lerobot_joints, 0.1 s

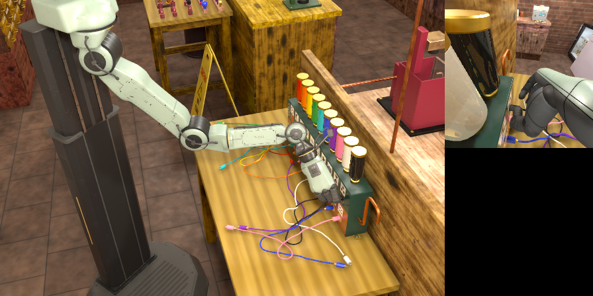R joints -33 35 61 -29 -69 97, 752 344 166, 30 40 -87, 65 -75 -12, 10, tips 22 36 129, 23 77 130, 8 52 89, -14 48 80. Torso joints 742. Base. Camera 1251 -811 1331, -52 60 -61, 78 62 -6
{"j1.pos": -33.2, "j2.pos": 35.5, "j3.pos": 61.3, "j4.pos": -29.4, "j5.pos": -68.9, "j6.pos": 97.5, "grip.pos": 9, "thumb_x.pos": 22.1, "thumb_y.pos": 35.5, "thumb_z.pos": 128.5, "index_x.pos": 23.3, "index_y.pos": 77.3, "index_z.pos": 130.5, "middle_x.pos": 8.3, "middle_y.pos": 52.1, "middle_z.pos": 89.2, "ring_x.pos": -13.8, "ring_y.pos": 48.3, "ring_z.pos": 79.7, "t1.pos": 742.3, "forward.pos": 0.0, "left.pos": 0.0, "turn_left.pos": 0.0}

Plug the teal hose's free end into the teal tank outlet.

{"j1.pos": -31.9, "j2.pos": 31.7, "j3.pos": 68.1, "j4.pos": -26.6, "j5.pos": -69.5, "j6.pos": 91.7, "grip.pos": 11, "thumb_x.pos": 22.1, "thumb_y.pos": 33.5, "thumb_z.pos": 128.5, "index_x.pos": 23.3, "index_y.pos": 79.3, "index_z.pos": 130.5, "middle_x.pos": 8.3, "middle_y.pos": 52.6, "middle_z.pos": 88.9, "ring_x.pos": -13.8, "ring_y.pos": 48.3, "ring_z.pos": 79.8, "t1.pos": 742.3, "forward.pos": -0.1, "left.pos": 0.0, "turn_left.pos": 0.0}
